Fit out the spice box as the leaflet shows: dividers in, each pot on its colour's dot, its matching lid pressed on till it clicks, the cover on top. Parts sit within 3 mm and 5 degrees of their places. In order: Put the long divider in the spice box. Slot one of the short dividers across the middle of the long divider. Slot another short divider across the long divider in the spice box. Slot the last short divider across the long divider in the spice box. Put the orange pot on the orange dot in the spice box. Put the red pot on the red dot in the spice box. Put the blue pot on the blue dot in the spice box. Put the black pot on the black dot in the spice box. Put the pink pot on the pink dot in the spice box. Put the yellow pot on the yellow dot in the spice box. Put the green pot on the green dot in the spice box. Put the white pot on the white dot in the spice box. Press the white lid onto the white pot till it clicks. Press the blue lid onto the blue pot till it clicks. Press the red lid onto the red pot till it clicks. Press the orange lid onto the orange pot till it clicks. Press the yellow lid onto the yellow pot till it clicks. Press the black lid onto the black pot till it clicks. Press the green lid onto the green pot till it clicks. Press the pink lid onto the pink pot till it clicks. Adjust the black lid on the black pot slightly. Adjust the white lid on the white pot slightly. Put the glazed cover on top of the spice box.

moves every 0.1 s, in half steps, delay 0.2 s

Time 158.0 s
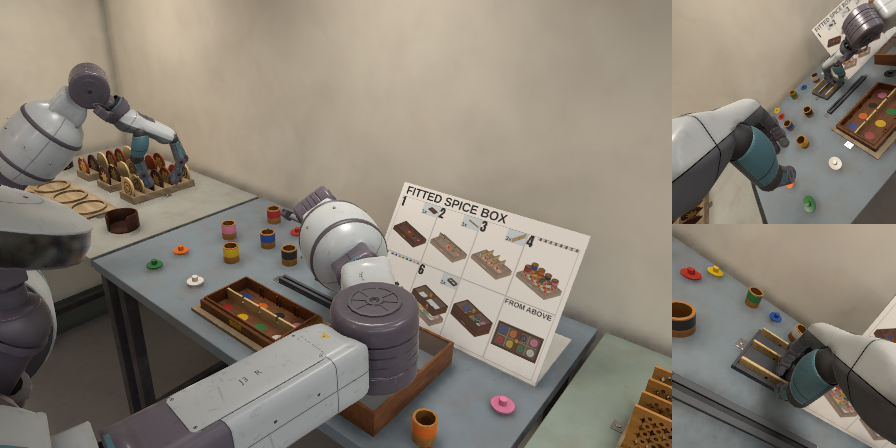C525 R506665528500600501568500573009t521543653i534572655m509572655e510606394 L399609550499600500413499451036t521470653i530414655m506414654e297630511

Rt500504500i500494500m500495500
Rt500499500i500499500m500499500
Rt501510496i498495497m499495497
Rt502521492i497491495m499491494
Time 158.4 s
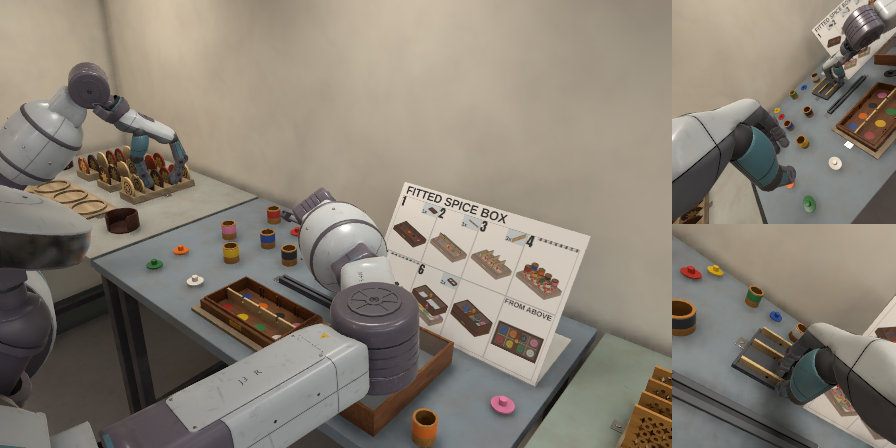C525 R506665528500600501568500573003t521544654i534567655m509568655e510606394 L399609550499600500413499451036t521470653i530414655m506414654e297630511

R500500500t503529488i497487494m499488493
R500496500t503526489
R500484500m498488494
R497466500t503525490
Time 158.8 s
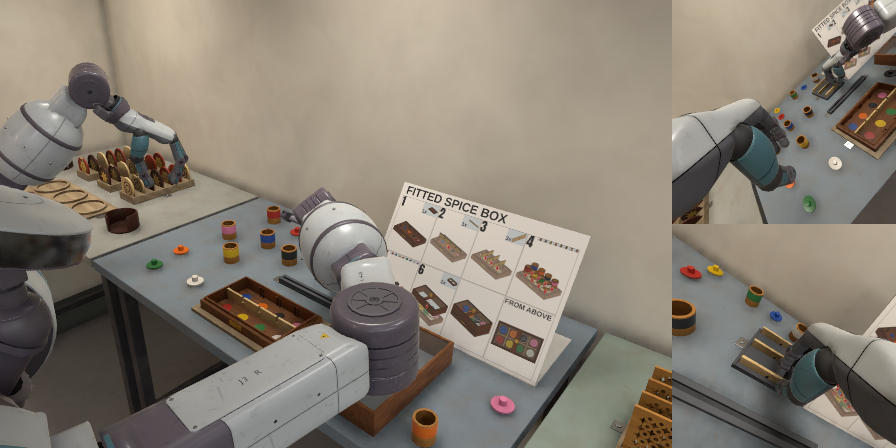C525 R506665528500600501568500573000t522548652i534567654m510567654e510606394 L399609550499600500413499451036t521470653i530414655m506414654e297630511

R491446494500496500500
R483436490499490498500
R472448486499478498500e511472482
R465468484500468497500e518482471
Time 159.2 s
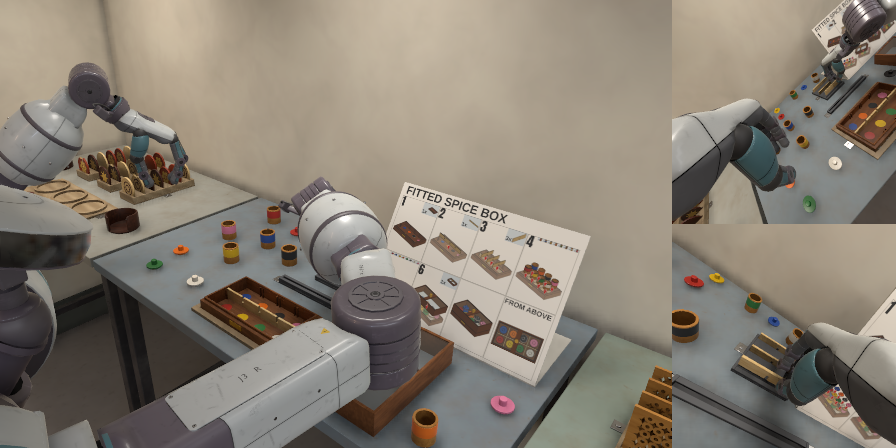C525 R504656527500600501566499575000t521548652i534567654m508567654e511602393 L399609550499600500413499451036t521470653i530414655m506414654e297630511

R466486481502462499500e523498468
R467492482502462499500e522506469
R468496484502462499500e518506474
R465496484502462499500
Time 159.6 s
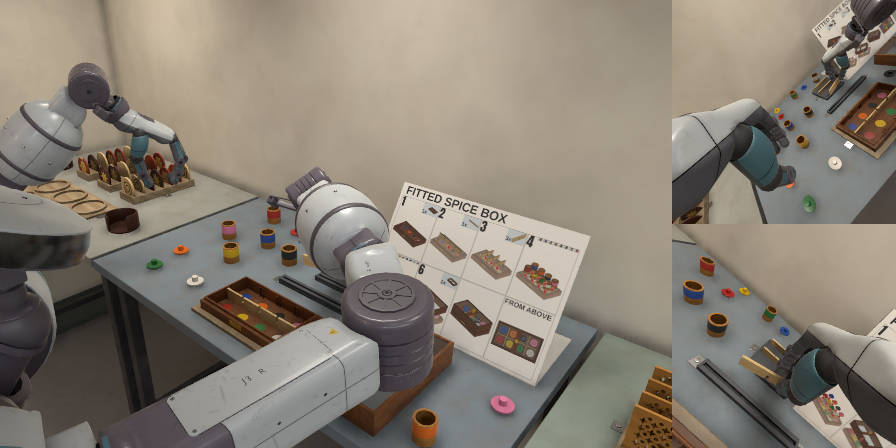C525 R497651524502600502546498589000t521548652i534567654m508567654e515600387 L399609550499600500413499451036t521470653i530414655m506414654e297630511

R467498482502462499500
R467498482502462499500
R468500484500462497500
R468498484502462499500
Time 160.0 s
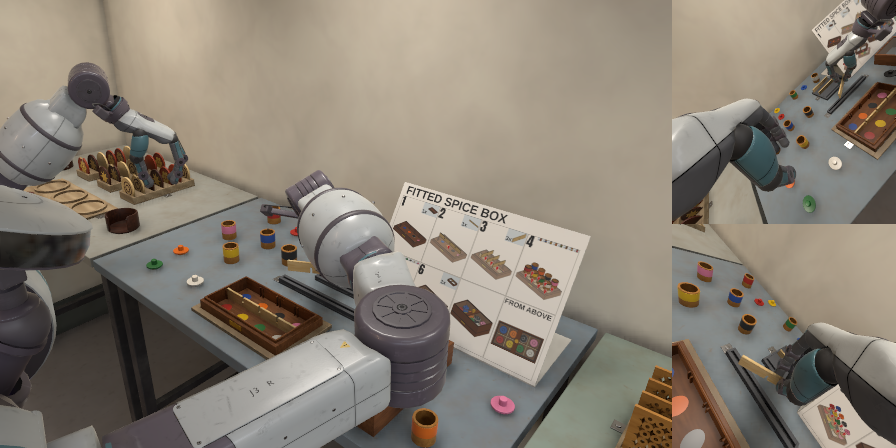C525 R490651520503600504520496598000t521548652i534567654m508567654e518602383 L399609550499600500413499451036t521470653i530414655m506414654e297630511

R467500482502462499500e509512486
R467502482500460500500e508512487
R465500484502460499500
R468502484502462499500
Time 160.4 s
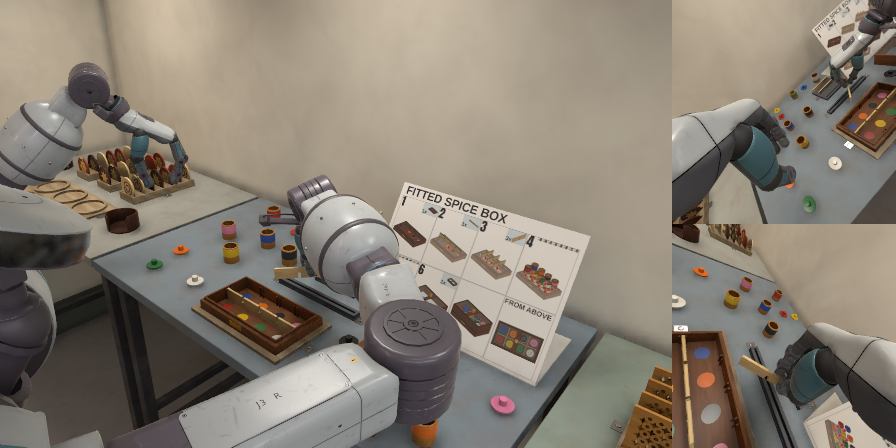C525 R483650517504600506493495600000t521548652i534567654m508567654e520605379 L399609550499600500413499451036t521470653i530414655m506414654e297630511

R468500484500462497500
R467500482499462498500
R465500484500462500500
R465502484502462499500
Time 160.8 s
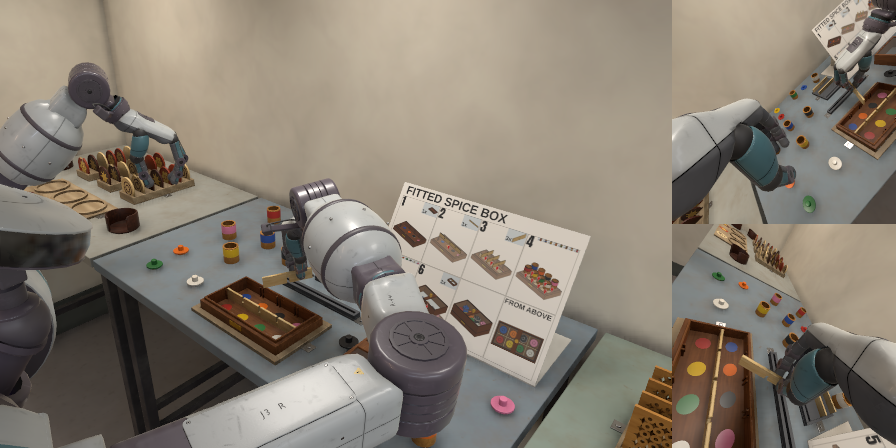C525 R477650513505600508466494594000t521548652i534567654m508567654e521609378 L399609550499600500413499451036t521470653i530414655m506414654e297630511

R467504482500462497500e498518504
R467502482500462497500e496514508
R464502482500462497500e494516509
R460504480502464499500e492520513
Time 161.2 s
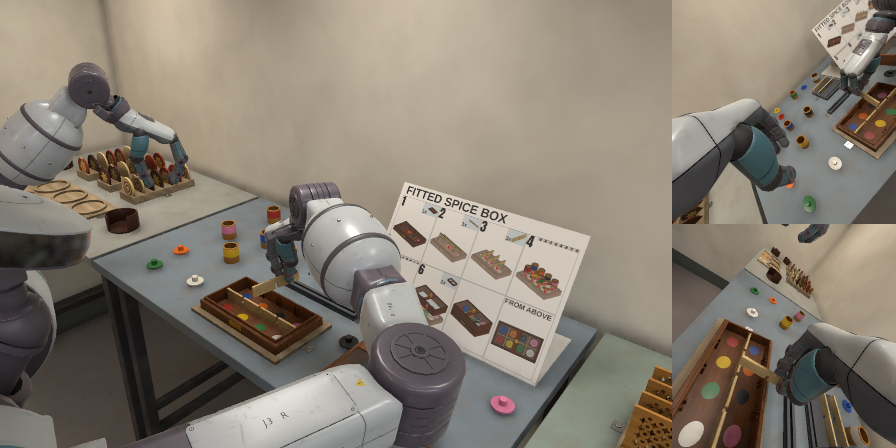C525 R470651510504599510442494581000t521548652i534567654m508567654e520613379 L399609550499600500413499451036t521470653i530414655m506414654e297630511

R461508482500474500500e494516509
R468510484500484500500
R483508490
R495504496
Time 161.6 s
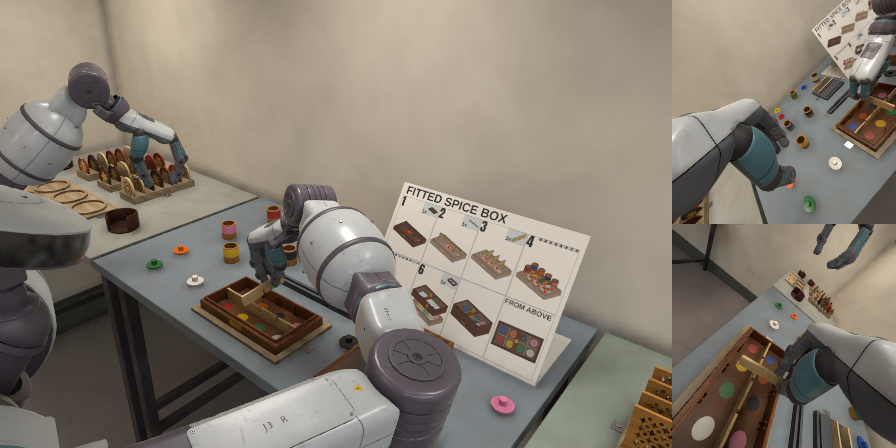C525 R462652506503599512427494569000t521548652i534567654m508567654e519616380 L399609550499600500413499451036t521470653i530414655m506414654e297630511

R500500500498500501500
hold
hold
R501506502497500500500
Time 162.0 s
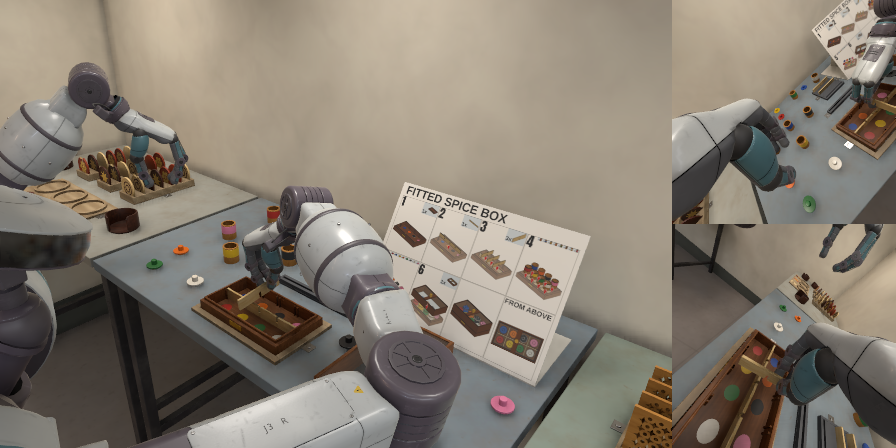C525 R461652506503599511427494568000t521548652i534567654m508567654e519617380 L399609550499600500413499451036t521470653i530414655m506414654e297630511

R503510500
R503514500498498501500
R503512500
R500512500
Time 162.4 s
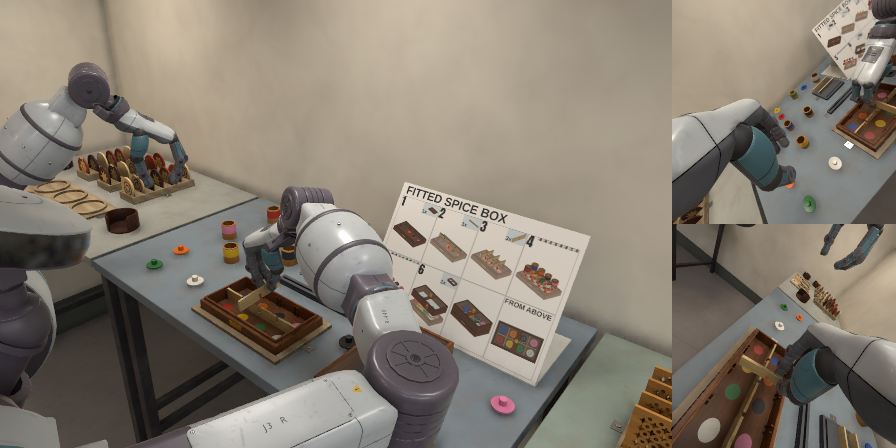C525 R462654506503599510426495568000t521548652i534567654m508567654e519618381 L399609550499600500413499451036t521470653i530414655m506414654e297630511

R498512501t502524490i497486494m500487493
R497510500
R499504498
R496500495
